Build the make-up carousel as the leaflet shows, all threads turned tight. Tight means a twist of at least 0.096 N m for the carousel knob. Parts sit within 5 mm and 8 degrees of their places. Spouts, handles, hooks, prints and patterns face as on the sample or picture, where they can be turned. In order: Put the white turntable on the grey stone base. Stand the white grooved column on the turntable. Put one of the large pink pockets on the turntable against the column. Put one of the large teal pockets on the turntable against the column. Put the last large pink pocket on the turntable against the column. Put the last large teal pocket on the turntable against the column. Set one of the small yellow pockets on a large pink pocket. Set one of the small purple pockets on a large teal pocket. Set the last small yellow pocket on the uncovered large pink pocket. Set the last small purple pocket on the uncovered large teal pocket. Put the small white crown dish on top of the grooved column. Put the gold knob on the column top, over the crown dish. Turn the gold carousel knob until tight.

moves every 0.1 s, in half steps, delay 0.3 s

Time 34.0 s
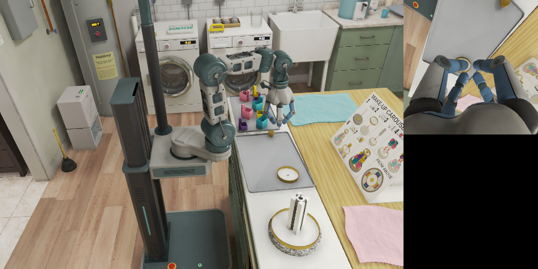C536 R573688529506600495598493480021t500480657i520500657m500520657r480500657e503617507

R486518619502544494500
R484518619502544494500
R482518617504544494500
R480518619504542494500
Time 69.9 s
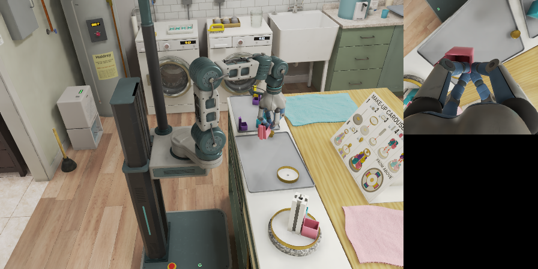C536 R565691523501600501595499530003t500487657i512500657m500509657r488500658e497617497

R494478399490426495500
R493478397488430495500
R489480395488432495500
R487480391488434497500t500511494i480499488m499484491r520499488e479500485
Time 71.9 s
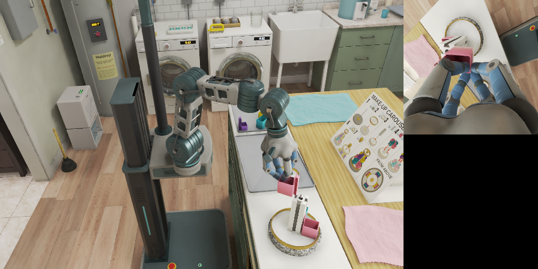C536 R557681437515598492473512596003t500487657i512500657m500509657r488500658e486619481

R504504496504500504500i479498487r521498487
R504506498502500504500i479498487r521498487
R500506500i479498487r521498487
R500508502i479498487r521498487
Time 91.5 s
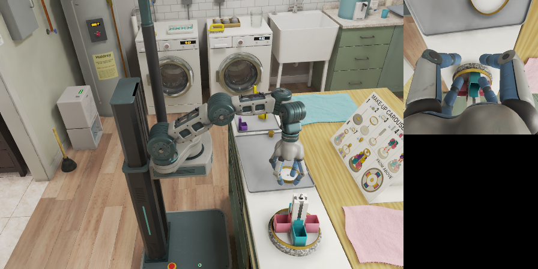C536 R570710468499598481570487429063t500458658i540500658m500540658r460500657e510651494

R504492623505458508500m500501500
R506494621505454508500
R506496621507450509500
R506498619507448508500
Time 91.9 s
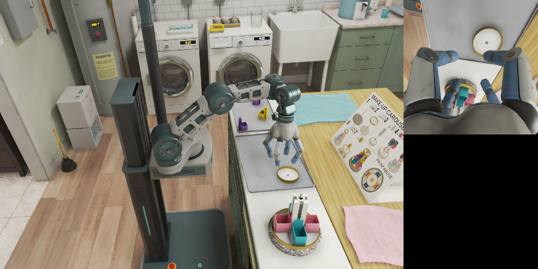C536 R571708494498599483587493451073t500454658i547500658m500546658r454500657e509645505

R506498617507446508500
R506498617507444508500
R507498615507444508500
R507500613508442507500
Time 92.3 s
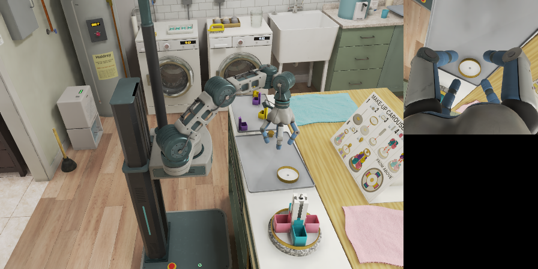C536 R573707520498599487599500486074t500454658i547500658m500546658r454500657e511643513

R507500615508442507500
R505500615510442507500
R507502615510442505500
R507502613510442505500
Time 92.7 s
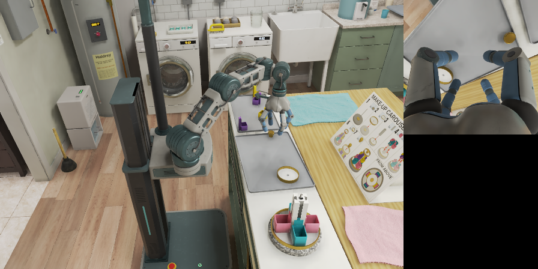C536 R574707545497599490595506530074t500454658i547500658m500546658r454500657e516643521

R507502615510442505500
R509502617510442503500
R507502617508444501500
R507504617508446501500
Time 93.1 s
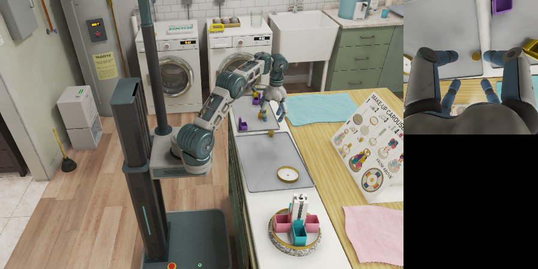C536 R575708570495600494573507568074t500454658i547500658m500546658r454500657e522646530

R509506617510448503500
R508506619510450501500
R508506621508452501500e538538589
R508508623508456501500e536540599
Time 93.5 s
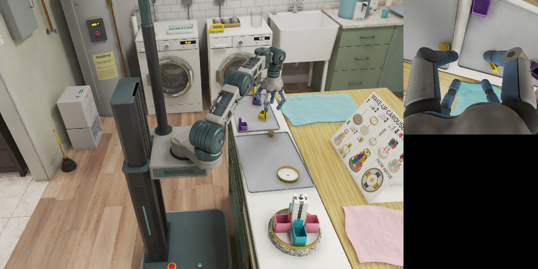C536 R576708596495600497539504592074t500454658i547500658m500546658r454500657e531651544

R508510623508460499500
R506510623508464499500
R506510625506468498500e519526615
R506514623504474498500e507514617
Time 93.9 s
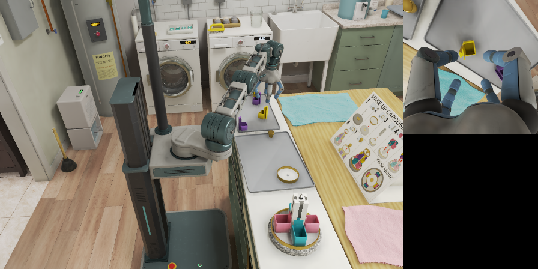C536 R578710622494600501505500600074t500454658i547500658m500546658r454500657e540660563

R507514617504482498500e498512618
R506514601504488498500e491516608
R505516578e486518587
R505516554502498496500e486516561
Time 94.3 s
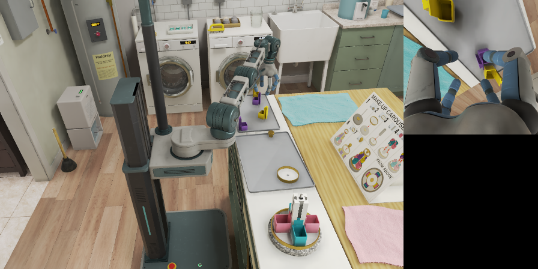C536 R579713648493600502482496598074t500454658i547500658m500546658r454500657e544666587

R504512532e488510537
R503508516502500498500e492506526
R502504506
R502502502
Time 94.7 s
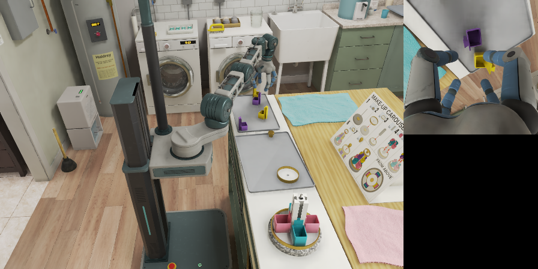C536 R579716664494600503478495597074t500454658i547500658m500546658r454500657e541670608

hold
hold
R500508500
R500518500
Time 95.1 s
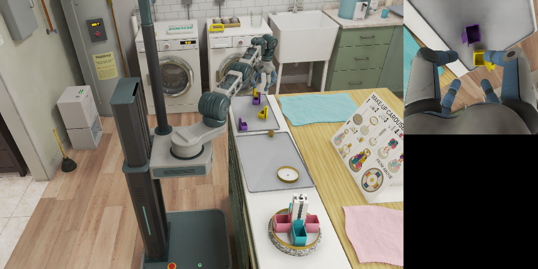C536 R579717665494600504478495597074t500454658i547500658m500546658r454500657e540670610

R500532500e495516508
R500544500e491522509
R500548500e495534514
R500546500e495536512
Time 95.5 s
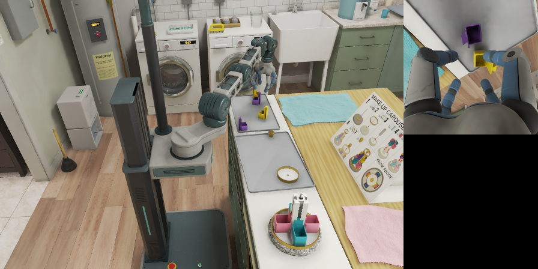C536 R580719665494600504478495597074t500454658i547500658m500546658r454500657e540672610

R500538500e497532508
R500530498t500505500i495500500m500495500r505500500e495522508
R502520498e498516506
R500512502t500505500i494500500m500495500r505500500e498510502
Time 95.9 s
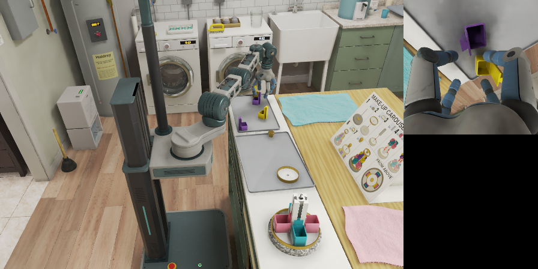C536 R579729665494600504478495597074t500454658i547500658m500546658r454500657e539678612

R500506500t500505500i494500500m500495500r505500500
Rt500505500i495500500m500495500r505500500
Rt500502499i496500499m500496499r503500499
Rt500507498i487500496m500487496r511500497
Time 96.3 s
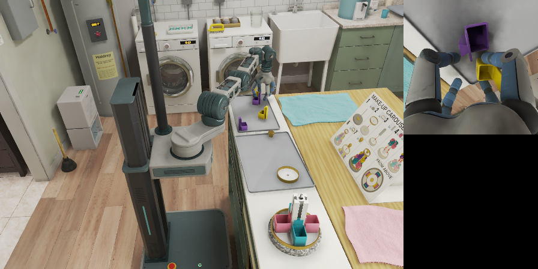C536 R580733665494600504478495597063t500459658i541500658m500541658r459500657e538682613

Rt500512495i477500491m500477491r520500492
Rt500516494i471500488m500471488r525500490
Rt500509496i475500490m500475490r515500494
Rt500489505i499500501m500498501r484500507
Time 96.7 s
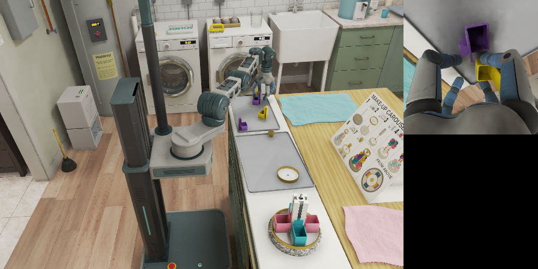C536 R580733665494600504478495597054t500466656i538500657m500539657r467500656e538682613

R500496500t500486506r479500509
R500488500
R500474500i496500500m500495500
R500452498i495500499
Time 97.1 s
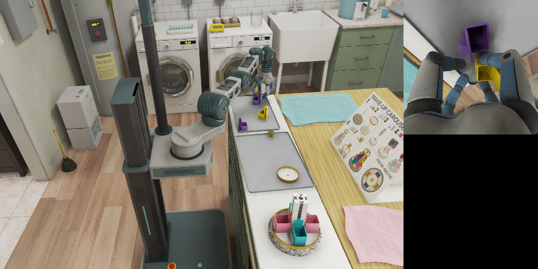C536 R580733665494600504478495597050t500470655i539500658m500539658r476500654e538682613

R500436494500502500500i494500499m500494499
R501424480500504500500
R504422464500504500500i493500498m500494498
R508424442498508500500i493500498m500493498
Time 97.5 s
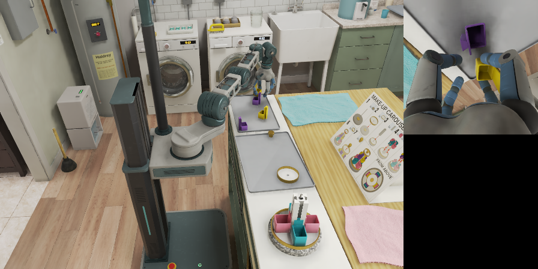C536 R580726665494600504478495597056t500464657i540500659m500539659r464500658e538677613

R507430424498512500500i492500498
R506436408498516500500m500492498
R507444396498522502500i492500497m500492497
R505452390498526502500i491500497
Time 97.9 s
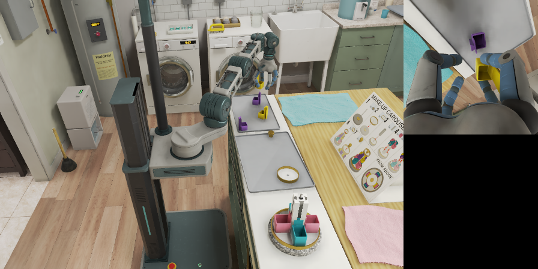C536 R581710656495600504483495598056t500464657i539500658m500539658r464500658e539660606

R503460386496530500500m500491497
R502464382496534500500i490500497
R500468378496538502500m500490497e497460398
R498474378496542502500i490500497e491466385
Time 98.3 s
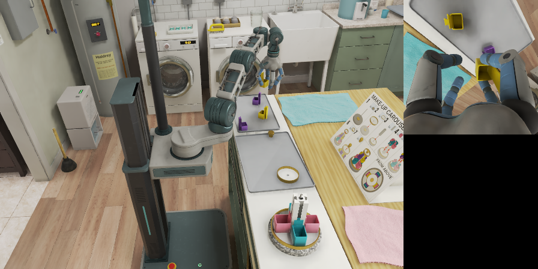C536 R582698634496600505500495600056t500464657i539500658m500539658r464500658e540646589

R496476375496544500500e485474389
R494478377496546500500i489500497m500489497e479474390
R494482381496548500500e475478394
R494484379498550500500m500488497e472478402
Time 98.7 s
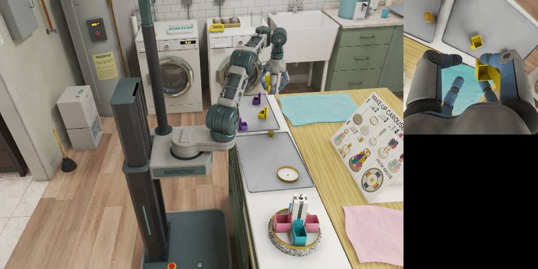C536 R582691607498600504529497596056t500464657i538500658m500539658r464500658e538638567

R492484379498550500500i488500496e470484406
R490486381498552500500e464484411
R490488379498554500500i487500496m500487496e463486417
R488490379500554500500e459490419
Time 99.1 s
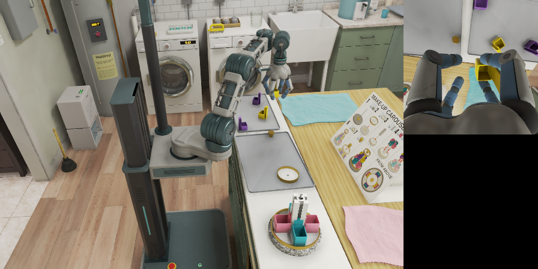C536 R581687581500600503561498579056t500464657i538500658m500538658r464500658e533633545

R488490381500554498500i487500496e460490429
R486492381500554498500m500486496e454492431
R486494383500554500500e454492435
R482494379500552500500i486500496e458494441
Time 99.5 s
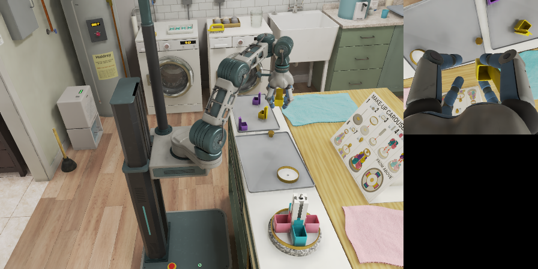C536 R579685556502600502587497549056t500464657i538500658m500538658r464500658e524630526

R482494381500552498500m500485496e457496447
R482496381500552498500m500485495e459498451
R480496380500552498500i485500496e459500453
R480498378500550498500m500484495e465502458
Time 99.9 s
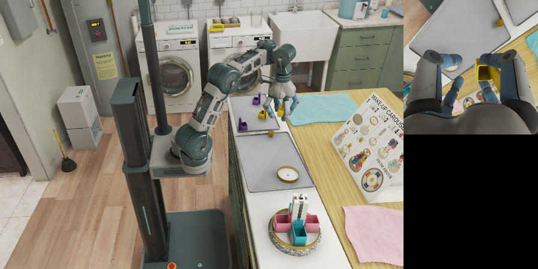C536 R575683530504600501599496511056t500464657i538500658m500538658r464500658e515629512

R478498378502548498500e473504460
R476498380502546498500i484500495e475504460
R476500380500544498500m500484495e473506460
R474500378500540498500
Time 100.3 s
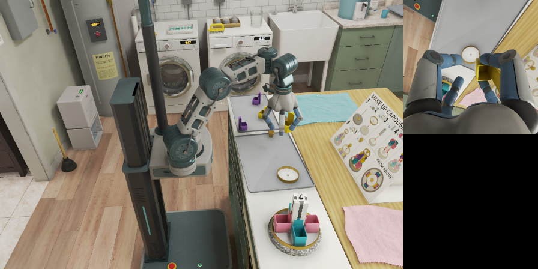C536 R571682504506600500596494473055t500464657i538500658m500538658r464500658e506629502

R472500378502538498500i483500495m500483495
R472502376502534496500
R472504376500530498500i483500494
R470504378500526498500i482500494
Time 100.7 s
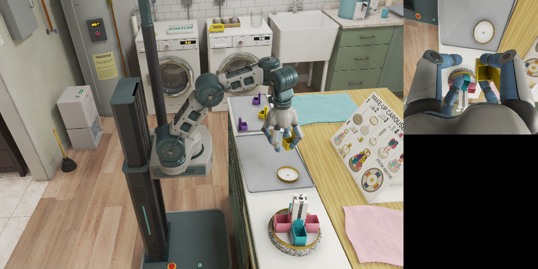C536 R565682477508600500583493444055t500464657i538500658m500538658r464500658e501630493

R470508378500524498500m500482494
R470508382500518498500
R471508394500512500500i482500494
R479510416500506500500i481500494
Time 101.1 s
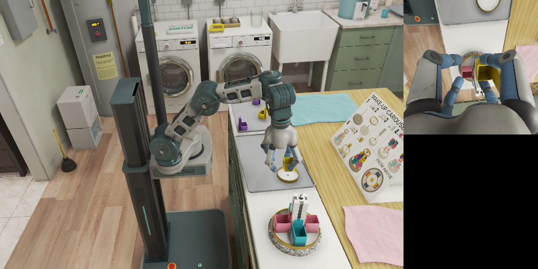C536 R559683451509600499568493427055t500464657i538500658m500538658r464500658e499633483

R488510439m500481494
R494508462498502498500
R499506480i481500493
R501502492m500480493
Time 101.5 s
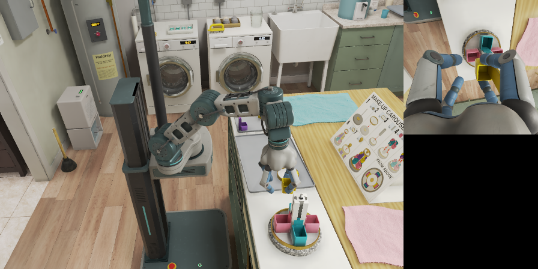C536 R553685430509600500562494422055t500464657i538500658m500538658r464500658e499635472

Ri480500493
hold
hold
R504502500498500500500i480500493m500479493
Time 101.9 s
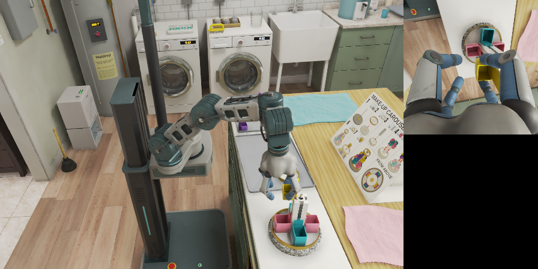C536 R553686426510599499562493422055t500464657i538500658m500538658r464500658e500638469

R506504500496500502500
R504506500i479500493
R500508502498500500500
R498510500m500478492
R500508500i479500492
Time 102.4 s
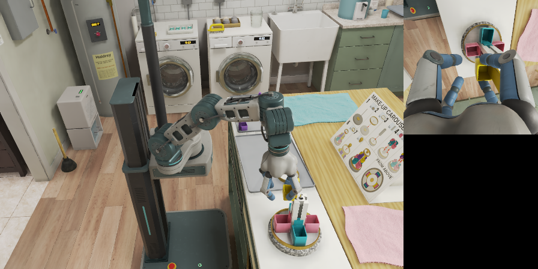C536 R554687425510599497562492422055t500464657i538500658m500538658r464500658e500638469

R502512500
R500516500i478500492
R500518504500506500500
R501520510500516500500m500477492
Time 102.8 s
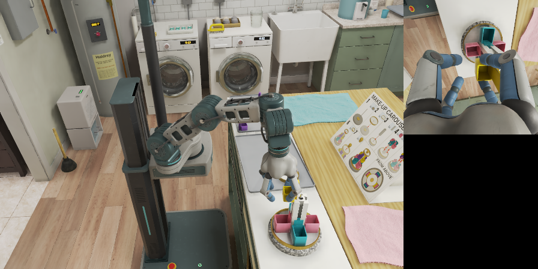C536 R554688426510599497562491422055t500464657i538500658m500538658r464500658e500639470

R505522520500534500500
R508524531500550500500m500477491e511518521
R514524535500560500500i478500492e508518525
R520524533500562500500i477500492m500476491e506512524
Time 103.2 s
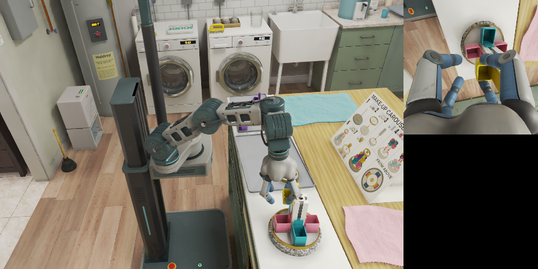C536 R554692426510599496557491419055t500464657i537500658m500538658r464500658e501643470

R522524529500562500500e511510521
R524524528500560500500e517510517
R528522526500560500500e521508513
R531520522500562500500i477500491m500476491e532504508
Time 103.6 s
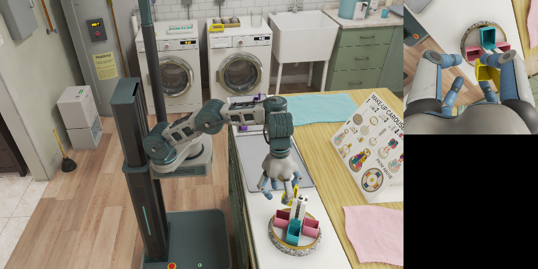C536 R557698434507599492514491401055t500464657i538500658m500538658r464500658e504647476

R533518516500562500500i476500491e532502504
R535518514500562498500m500475491e536502502
R535516510500562498500e540502499
R538514506500562500500e542500495
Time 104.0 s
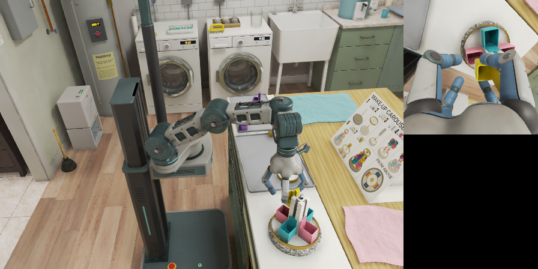C536 R562702439503599490474491404055t500464657i538500658m500538658r464500658e508648478

R538512500500562500500m500475490
R536512496500560500500e545502493
R532510494500554500500i475500491e539500492
R524504494498544500500m500474490e530496496
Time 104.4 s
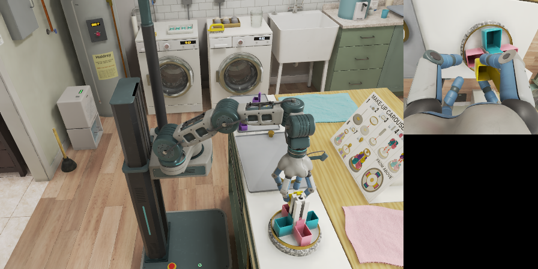C536 R570706441498599490434491426055t500464657i537500658m500538658r464500658e517648478

R516502495498530498500e518500497
R510500497500518498500t500494500i481500492m500480491r493500500
R504500500500508500500t500483500i493500495m500492494r482500500
R504500502i496500495m500495495
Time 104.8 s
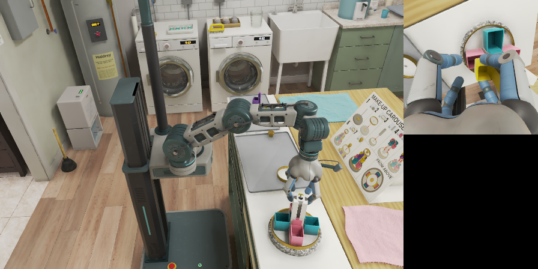C536 R577708440494599491410491458055t500464657i537500658m500538658r464500658e526647476

R502500504i499500497m500497497
R502500504i501500498m500500498
R502500504i503500500m500502499
R502500506i505500500m500504500
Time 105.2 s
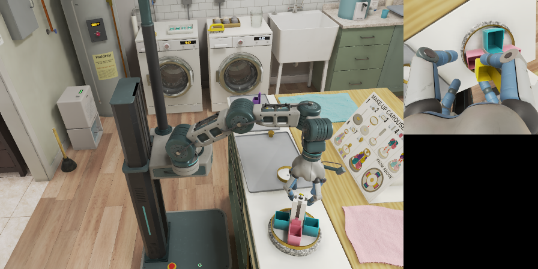C536 R578708440494599492407491466070t500450658i539500656m500539656r451500658e527647476

R502500506i507500501m500506501
R502500504i509500502m500509502
Ri508500502m500509502
Ri506500502m500507502
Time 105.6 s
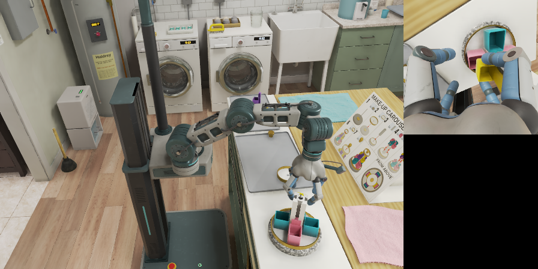C536 R578708441494599491407491465076t500447657i542500655m500542654r447500658e528647476

hold
hold
R500488500
R500476500m500501500
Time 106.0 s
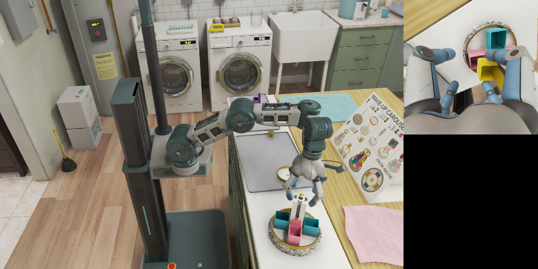C536 R579708441494599491407491465085t500447657i552500657m500551657r447500658e528647477

R500462500
R500458500
R500466500
R500478502
